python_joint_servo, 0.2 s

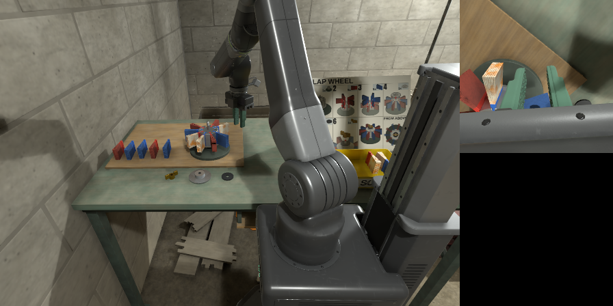R joints 65 40 83 0 57 71, 218 -496 125, 0 0 -100, -70 72 0, 25. Torso joints 466. Base. Camera 214 399 558, 4 -84 -54, -100 -3 -3
arm.servo_j([1.135, 0.704, 1.442, -0.004, 0.997, 1.239])
arm.gripper.move(0.025)
torso.move(0.466)
base.move(0.000, 0.000, 0.000)

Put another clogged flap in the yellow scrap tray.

arm.servo_j([1.072, 0.755, 1.340, 0.004, 1.043, 1.377])
